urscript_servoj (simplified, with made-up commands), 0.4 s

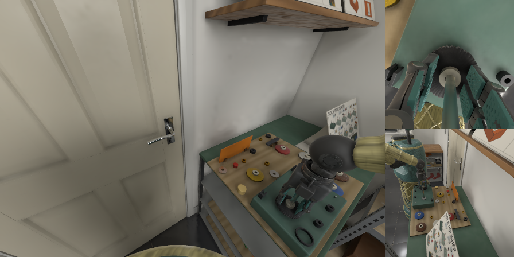R joints 146 35 42 135 -61 -56 88, 495 -115 112, 0 1 -100, -27 -96 -1, 42. Torso joints 494. Camera 125 47 561, 70 45 -56, 54 -84 0
servoj([2.5481, 0.6072, 0.7416, 2.3640, -1.0574, -0.9815, 1.5334])
rq_move(159)
set_torso([0.494])

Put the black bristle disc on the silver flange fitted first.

servoj([2.5494, 0.6176, 0.7619, 2.3427, -1.0400, -1.0152, 1.5087])
rq_move(160)
